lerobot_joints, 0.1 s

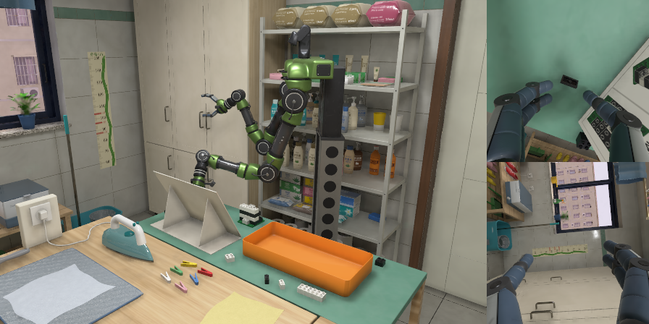R joints 14 17 139 0 -106 0, 608 -355 464, 97 -25 0, 0 0 100, 106, tips 0 -63 146, 12 61 147, -12 61 147. L joints -8 13 91 -40 -98 -102, 552 222 47, 0 0 -100, 22 98 0, 46, tips 0 32 146, 12 -30 146, -12 -31 147. Torso joints 622. Base. Camera 200 2078 840, 7 -95 -29, -100 -7 0
{"right_j1.pos": 14.3, "right_j2.pos": 17.1, "right_j3.pos": 139.3, "right_j4.pos": 0.0, "right_j5.pos": -106.1, "right_j6.pos": 0.0, "right_grip.pos": 84, "right_thumb_x.pos": 0.0, "right_thumb_y.pos": -62.6, "right_thumb_z.pos": 145.8, "right_index_x.pos": 11.5, "right_index_y.pos": 60.9, "right_index_z.pos": 146.5, "right_middle_x.pos": -11.5, "right_middle_y.pos": 61.0, "right_middle_z.pos": 146.6, "left_j1.pos": -8.5, "left_j2.pos": 12.6, "left_j3.pos": 91.2, "left_j4.pos": -40.4, "left_j5.pos": -98.1, "left_j6.pos": -102.1, "left_grip.pos": 36, "left_thumb_x.pos": 0.0, "left_thumb_y.pos": 31.9, "left_thumb_z.pos": 145.6, "left_index_x.pos": 11.5, "left_index_y.pos": -30.5, "left_index_z.pos": 146.4, "left_middle_x.pos": -11.5, "left_middle_y.pos": -31.0, "left_middle_z.pos": 146.8, "t1.pos": 621.8, "forward.pos": 0.0, "left.pos": 0.0, "turn_left.pos": 0.0}

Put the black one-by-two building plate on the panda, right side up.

{"right_j1.pos": 14.3, "right_j2.pos": 17.2, "right_j3.pos": 139.3, "right_j4.pos": 0.0, "right_j5.pos": -106.2, "right_j6.pos": -0.1, "right_grip.pos": 84, "right_thumb_x.pos": 0.0, "right_thumb_y.pos": -62.5, "right_thumb_z.pos": 145.9, "right_index_x.pos": 11.5, "right_index_y.pos": 60.8, "right_index_z.pos": 146.5, "right_middle_x.pos": -11.5, "right_middle_y.pos": 60.8, "right_middle_z.pos": 146.6, "left_j1.pos": -8.5, "left_j2.pos": 12.6, "left_j3.pos": 89.8, "left_j4.pos": -40.2, "left_j5.pos": -97.0, "left_j6.pos": -101.1, "left_grip.pos": 36, "left_thumb_x.pos": 0.0, "left_thumb_y.pos": 32.0, "left_thumb_z.pos": 145.2, "left_index_x.pos": 11.5, "left_index_y.pos": -30.8, "left_index_z.pos": 146.5, "left_middle_x.pos": -11.5, "left_middle_y.pos": -31.4, "left_middle_z.pos": 146.1, "t1.pos": 621.8, "forward.pos": 0.0, "left.pos": -0.1, "turn_left.pos": 0.0}
